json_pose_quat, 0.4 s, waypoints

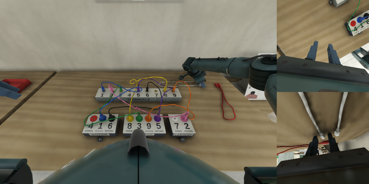R 592 -437 19, 1 -70 -71, 100 1 1, 30. L 325 420 209, 25 -22 -94, -67 -74 0, 30. Base. Head 0 46. Camera 110 0 432, 70 0 -72, 0 -100 0
{"right": {"position": [0.592, -0.437, 0.019], "rotation": [0.272, 0.653, 0.656, -0.262], "gripper": 0.030}, "left": {"position": [0.325, 0.420, 0.209], "rotation": [0.059, 0.920, -0.354, 0.156], "gripper": 0.030}, "base": [0.000, 0.000, 0.000], "head": [0.000, 0.798]}

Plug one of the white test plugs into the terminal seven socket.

{"right": {"position": [0.592, -0.436, 0.014]}, "left": {"position": [0.326, 0.420, 0.210], "rotation": [0.058, 0.920, -0.354, 0.156]}, "head": [0.002, 0.797]}
